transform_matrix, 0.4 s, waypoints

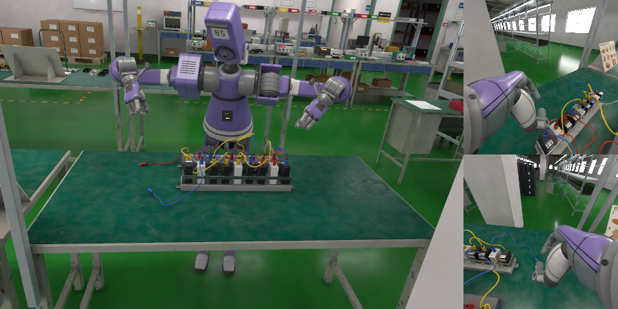R 417 -299 264, -1 49 -87, 100 -2 -2, 9, tips 18 30 106, 18 64 108, 7 43 74, -10 40 66. L 434 285 273, -2 -57 -82, -98 17 -9, 11, tips 17 -28 107, 18 -65 108, 6 -43 74, -10 -40 66. Base. Camera 1693 85 692, -91 -3 -40, -6 100 7
right matrix: 0.022 1.000 -0.006 0.417 0.873 -0.016 0.488 -0.299 0.487 -0.016 -0.873 0.264; gripper: 0.009; thumb: 0.018 0.030 0.106; index: 0.018 0.064 0.108; middle: 0.007 0.043 0.074; ring: -0.010 0.040 0.066
left matrix: -0.192 -0.981 -0.018 0.434 -0.806 0.168 -0.567 0.285 0.560 -0.094 -0.823 0.273; gripper: 0.011; thumb: 0.017 -0.028 0.107; index: 0.018 -0.065 0.108; middle: 0.006 -0.043 0.074; ring: -0.010 -0.040 0.066
base: 0.000 0.000 0.000

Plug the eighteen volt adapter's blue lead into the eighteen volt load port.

right matrix: 0.021 1.000 -0.005 0.417 0.873 -0.016 0.488 -0.300 0.488 -0.015 -0.873 0.264; thumb: 0.019 0.029 0.106; middle: 0.007 0.044 0.073; ring: -0.010 0.041 0.065
left matrix: -0.192 -0.981 -0.018 0.433 -0.806 0.168 -0.567 0.284 0.559 -0.094 -0.824 0.274; index: 0.017 -0.065 0.108
base: -0.003 -0.020 -0.011
